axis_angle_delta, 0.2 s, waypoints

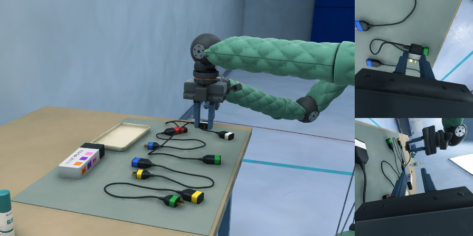R 710 469 119, -7 100 0, 0 0 100, 34. L 659 691 105, 0 0 -100, -100 -1 0, 27. Camera 370 1745 458, 32 -90 -29, -94 -34 2

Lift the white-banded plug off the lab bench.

right position: 0.0 0.0 0.0; rotation: -0.45 -0.65 -0.61 0.1
left position: 1.8 -4.6 0.7; rotation: -0.01 0.01 -1.00 5.8; gripper: 0.0
